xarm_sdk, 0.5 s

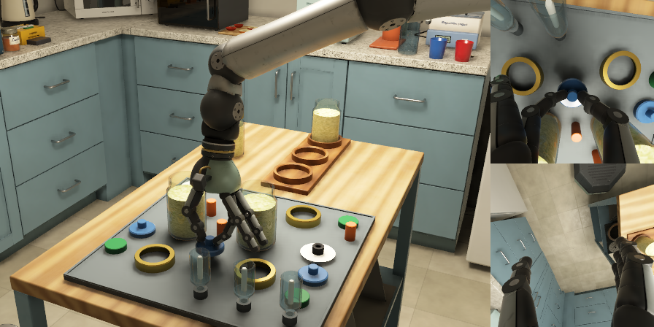R 492 -320 333, 0 0 -100, 0 100 0, 126, tips 0 -75 145, 23 74 147, 0 74 147, -23 74 147. L 493 689 63, -6 23 -97, 97 25 0, 14, tips 0 17 144, 23 -95 136, 0 -14 146, -23 -95 136. Base. Camera -105 1401 615, 54 -74 -40, -80 -60 1
right.set_servo_cartesian([492.2, -320.0, 333.2, -180.0, -0.1, -180.0])
right.set_gripper_position(850)
right.move_thumb(0.0, -75.3, 145.1)
right.move_index(23.0, 73.6, 146.7)
right.move_middle(0.0, 73.6, 146.7)
right.move_ring(-23.0, 73.6, 146.7)
left.set_servo_cartesian([493.4, 689.3, 62.6, -179.9, -14.1, 104.6])
left.set_gripper_position(93)
left.move_thumb(0.0, 17.0, 144.4)
left.move_index(23.0, -95.0, 135.7)
left.move_middle(0.0, -14.5, 146.3)
left.move_ring(-23.0, -94.6, 135.9)
base.move(0.0, 0.0, 0.0)

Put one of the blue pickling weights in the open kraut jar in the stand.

right.set_servo_cartesian([491.6, -320.4, 333.3, -180.0, 0.0, -180.0])
left.set_servo_cartesian([506.1, 646.7, 166.1, -180.1, -14.1, 83.8])
left.set_gripper_position(2)
left.move_thumb(0.0, 12.7, 142.7)
left.move_index(23.0, -87.7, 139.7)
left.move_middle(0.0, -7.3, 143.8)
left.move_ring(-23.0, -84.3, 142.3)
base.move(-0.1, 0.1, 0.0)
